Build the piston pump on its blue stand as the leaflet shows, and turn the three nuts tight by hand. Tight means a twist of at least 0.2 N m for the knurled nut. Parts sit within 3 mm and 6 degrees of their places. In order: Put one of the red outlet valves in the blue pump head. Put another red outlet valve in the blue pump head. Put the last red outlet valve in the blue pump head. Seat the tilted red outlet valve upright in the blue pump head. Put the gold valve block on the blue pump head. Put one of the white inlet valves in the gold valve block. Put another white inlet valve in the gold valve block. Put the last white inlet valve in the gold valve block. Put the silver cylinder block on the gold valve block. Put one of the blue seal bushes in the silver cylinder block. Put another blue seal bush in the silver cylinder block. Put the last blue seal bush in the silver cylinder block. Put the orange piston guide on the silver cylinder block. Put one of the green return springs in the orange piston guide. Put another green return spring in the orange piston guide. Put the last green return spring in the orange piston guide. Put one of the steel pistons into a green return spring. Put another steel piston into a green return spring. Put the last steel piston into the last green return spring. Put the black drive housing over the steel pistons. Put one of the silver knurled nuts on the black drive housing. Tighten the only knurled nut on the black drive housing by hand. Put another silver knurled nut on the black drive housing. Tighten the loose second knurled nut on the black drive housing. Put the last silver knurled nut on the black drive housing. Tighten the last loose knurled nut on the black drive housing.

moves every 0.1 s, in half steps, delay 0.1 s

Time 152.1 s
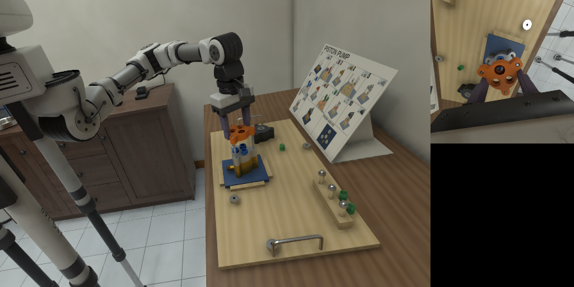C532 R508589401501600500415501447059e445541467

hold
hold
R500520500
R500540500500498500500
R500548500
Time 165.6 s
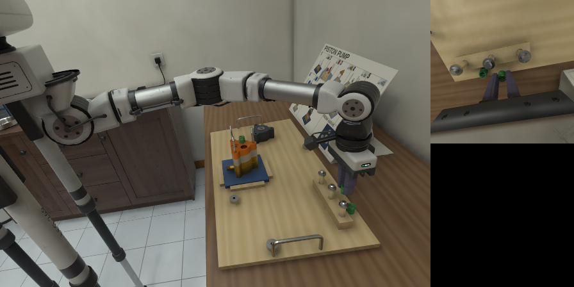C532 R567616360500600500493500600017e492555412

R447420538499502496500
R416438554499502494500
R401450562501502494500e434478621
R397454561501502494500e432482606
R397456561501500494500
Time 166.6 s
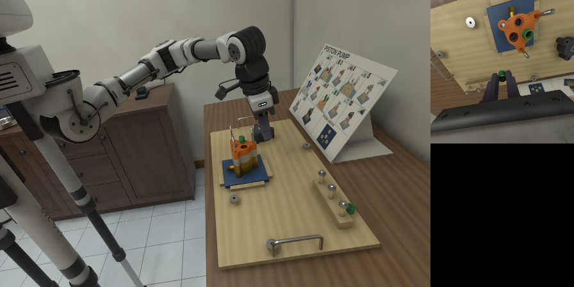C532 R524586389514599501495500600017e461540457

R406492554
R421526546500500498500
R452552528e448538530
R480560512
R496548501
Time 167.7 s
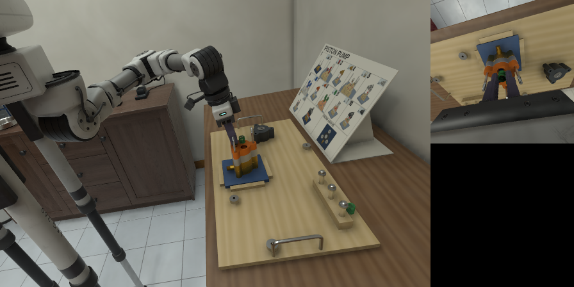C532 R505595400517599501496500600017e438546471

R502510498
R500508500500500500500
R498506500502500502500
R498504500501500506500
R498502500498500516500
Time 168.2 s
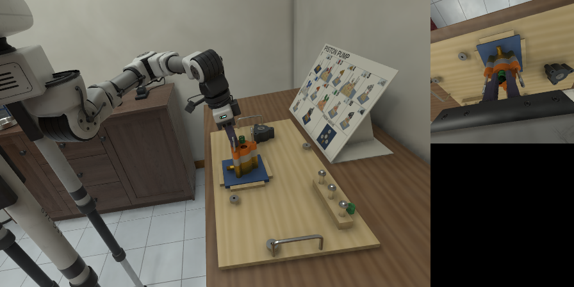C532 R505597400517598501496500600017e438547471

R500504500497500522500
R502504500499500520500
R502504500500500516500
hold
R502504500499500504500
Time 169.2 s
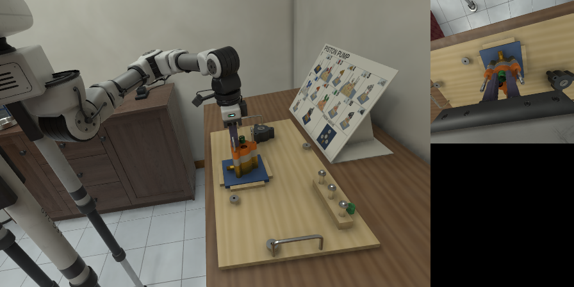C532 R505597400500600499496501600017e444547468

hold
hold
hold
hold
R500496500
R500476500
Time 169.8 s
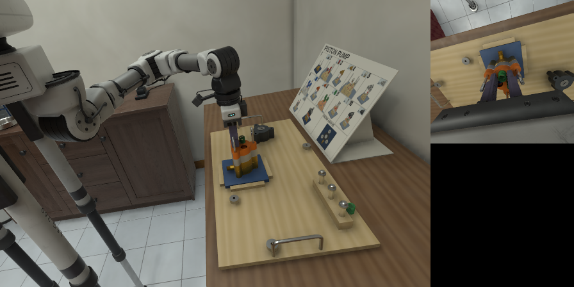C532 R505597400500600499496501600022e444547468

R502452498
R516426488
R534420474502500500500
R562454454
R585502438500498500509
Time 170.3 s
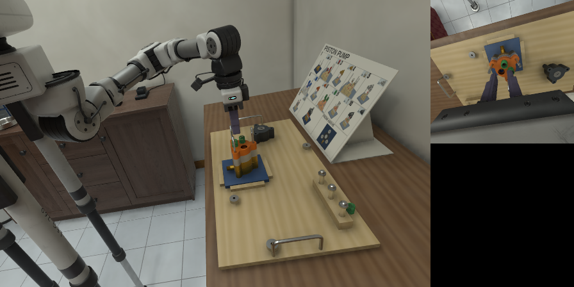C532 R508584397500600499496501600022e448539465

R594534429
R594542429
R594544427
R596544428500498498500
R596544430
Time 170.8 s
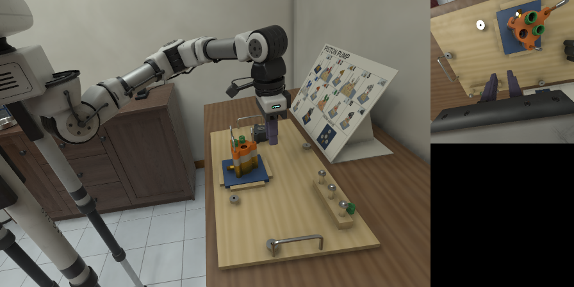C532 R531589380499600499495501600022e470540448

R596544430
R596546428
R596546428500498498500
R596546430
R589550435
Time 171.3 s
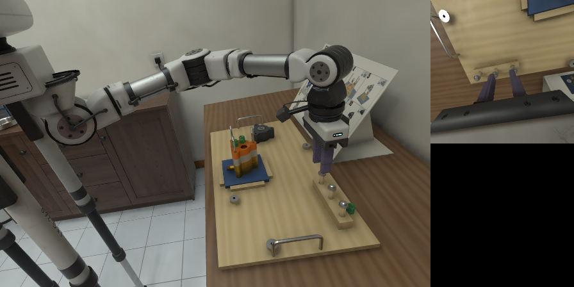C532 R555600361499600499493501600031e488546422

R567558450
R542566469
R518558486
R501542496
R494522501
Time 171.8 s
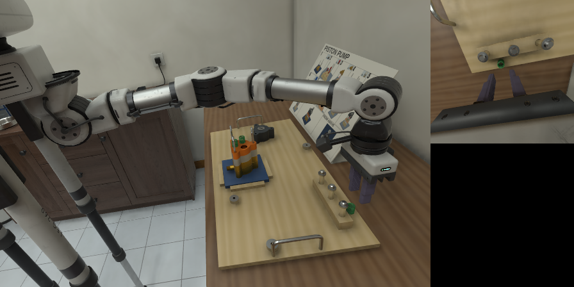C532 R569615349499600499493501600031e494553401

hold
R500502500
hold
R500504500
R494516499502498500500
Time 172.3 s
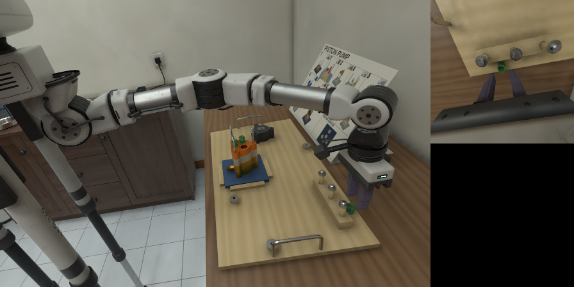C532 R568617349500600499493501600031e494555402

R488528498
R486530498
R488522500502500500483
R492512499
R498506500500500500500
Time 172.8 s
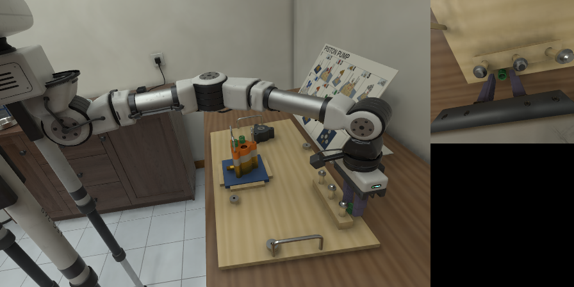C532 R566623349500600501492499600031e494557404

R500502500
hold
R500500500500500500494
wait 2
R502496500
R508476501500496498500
R512450502500490498500
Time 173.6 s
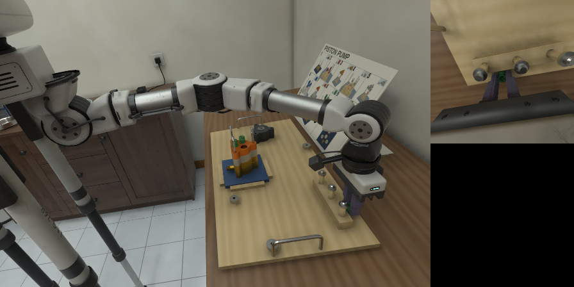C532 R566623349500600501492499600017e494557404

R503418508500470498500
R486398516501448496500
R457406539503428494500
R430430558503416494500
R416452570503410494500e458468606
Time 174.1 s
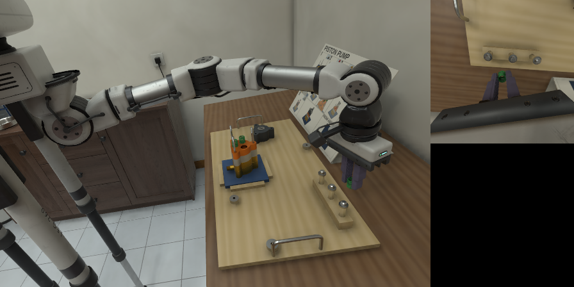C532 R563603353503600502459499591017e492546411

R414464570504408497500
R412472569506408499500
R412474569506408499500
R412472571506408499500
R410470571508408501500
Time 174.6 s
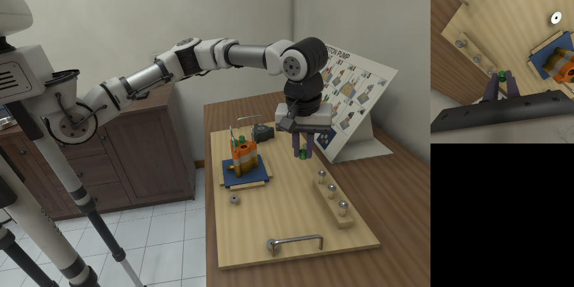C532 R542593371504599510405500532017e480538435

R404470574508410503500
R401470576508416503500
R404482574506430503500
R415500566504446502500
R444528541502468502500
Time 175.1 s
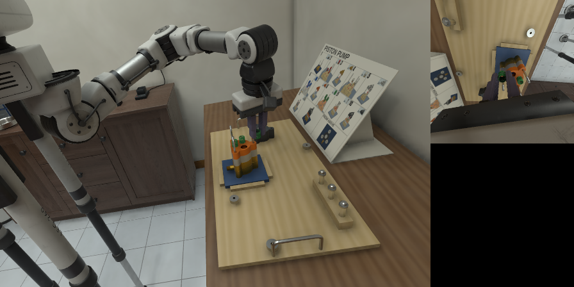C532 R518586390494599515409501458017e463529452

R475550519
R494548503
R500530500
R500512500
hold
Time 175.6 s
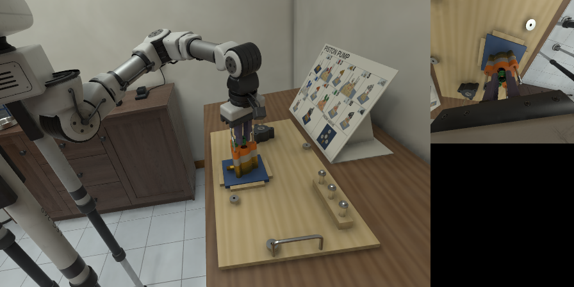C532 R511594396491598515416501446017e457532457

R500502500
hold
hold
hold
R502502502500500502500
R504506502
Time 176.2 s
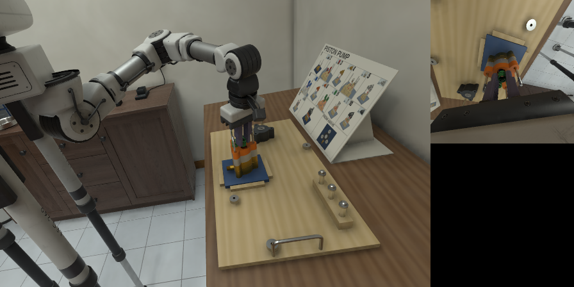C532 R511595396491598515416501446017e457532457

R502508502
R500508500
R500506498496500498500
R502504498495500495500
R502502500487500492500e479522520
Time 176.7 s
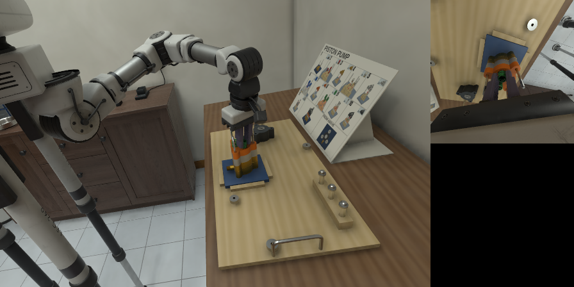C532 R511597396491599514416500446017e457533457

R500502500481500490500
R498502502481500488500
R498502502487500490500
R500502500493500495500
hold
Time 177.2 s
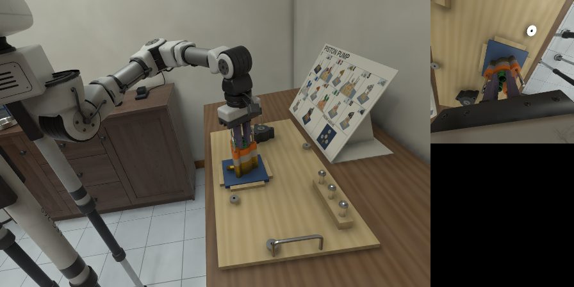C532 R511598396499600502416500446017e450538463

R500500500
hold
R500500500500500500510
R500500500500500500505
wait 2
R500496500
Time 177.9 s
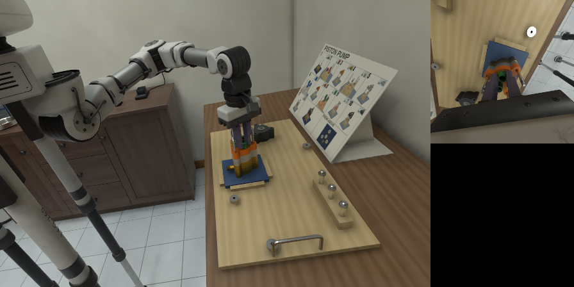C532 R511598396500600500416500446022e450539464

R500476500
R504448499
R524426489500506500500
R545424476500512500500
R572468461500522502500
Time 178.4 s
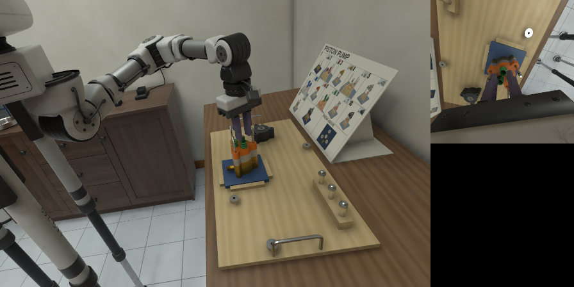C532 R513588396500600500415500447022e451535462

R593520450500528500506
R604552443500534500500
R604560443500536500500
R602560443500536498500
R600560444500534498500
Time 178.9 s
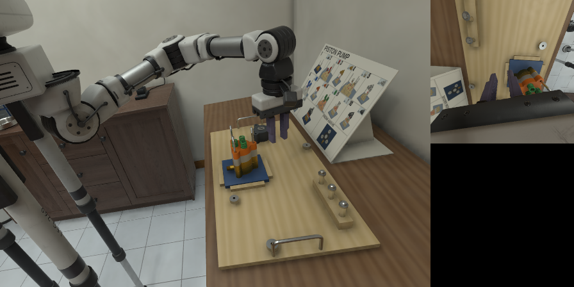C532 R535591383499600500404499470028e471538447

R591554449500528498500
R576548459500520498500
R550540474500512498500
R526534487
R509520495
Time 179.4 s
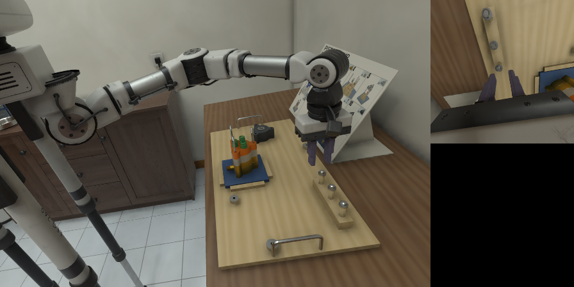C532 R556604371498600500400498492028e485546428

R502508500
hold
hold
R500512498500502498500
R500520498
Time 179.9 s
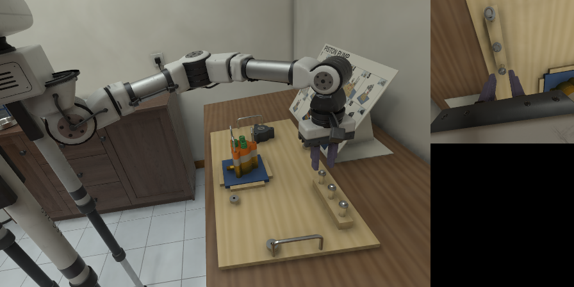C532 R557606370499600500400499492028e486547427

R500522498
R502516500498500500472
R500510500
hold
hold
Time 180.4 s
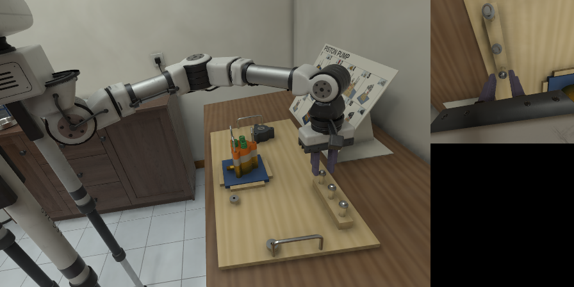C532 R557611370500600500400500493028e486549428

hold
hold
R500496500
R500482500
R500466500
R500448502
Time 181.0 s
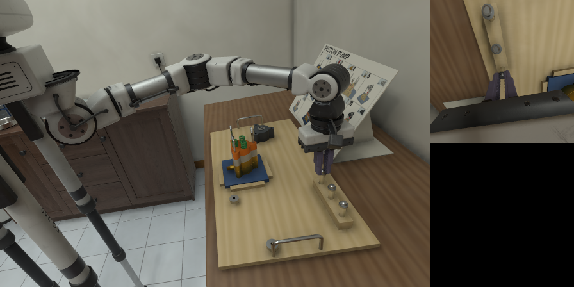C532 R557609370500600500400500493011e486548428

R496434503
R480416514502504500500
R458406529502510500500
R434414546500520500500
R416430558500528502500
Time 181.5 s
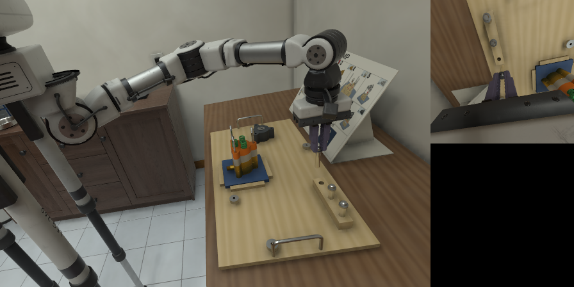C532 R553591373501600500400501496011e482539431

R407442565500532502500
R405444566500536502500e428484577
R405446566500536502500
R405448566500536502500
R404456568500534502500e407474563
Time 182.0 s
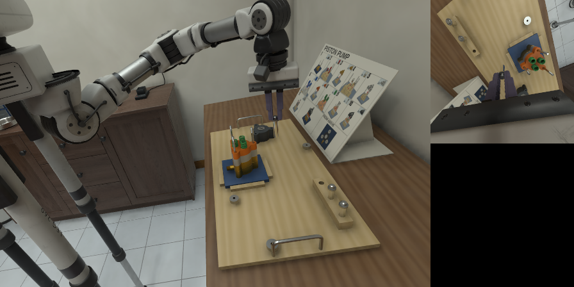C532 R530574389501600500403501525011e464532452

R409472565500530502500e402470556
R432512546500520502500e428494541
R460548525500512502500
R485554510
R496538503500502500500
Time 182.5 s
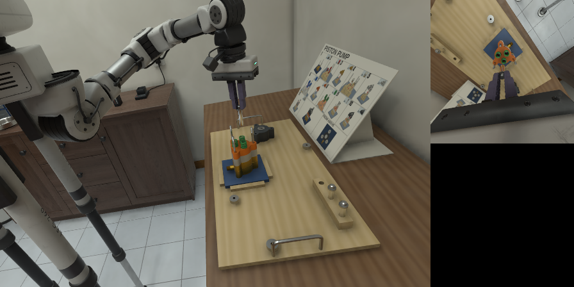C532 R511573403501600500411501545011e445530464

R500522500
R500514500
R500508500
hold
hold
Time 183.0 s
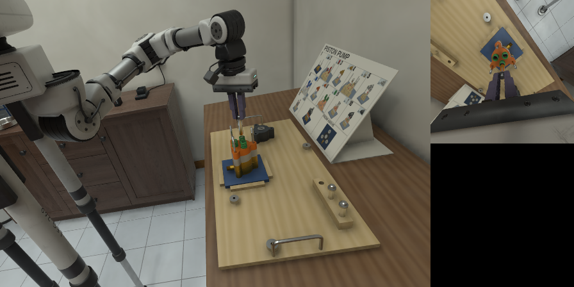C532 R511579403501600500411501546011e444533466

R500500500
hold
R500504500
R500510498498500500500
R500512498
R500510500
R500506500
